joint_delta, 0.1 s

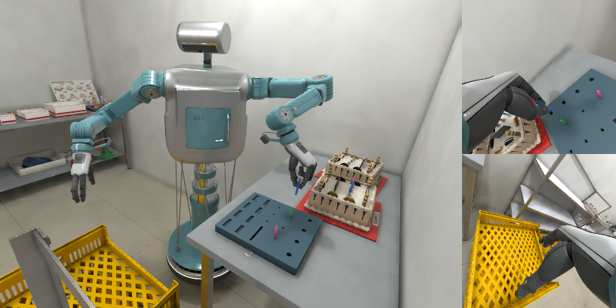R joints -37 45 36 123 54 -57 2, 325 -465 34, 0 0 -100, 100 0 0, 96, tips 15 -12 123, 21 106 124, 4 106 125. L joints 108 40 -113 104 58 -84 112, 550 252 147, 1 0 -100, -74 -68 -1, 0, tips 15 -38 124, 16 -55 126, 7 -44 66. Torso joints 315. Base. Camera 1135 -107 506, -90 20 -38, 19 98 5

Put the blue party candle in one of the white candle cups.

R499500503503501498501500 L547603498590505482461500t501490497i502510497m500500497 T499 B500500500
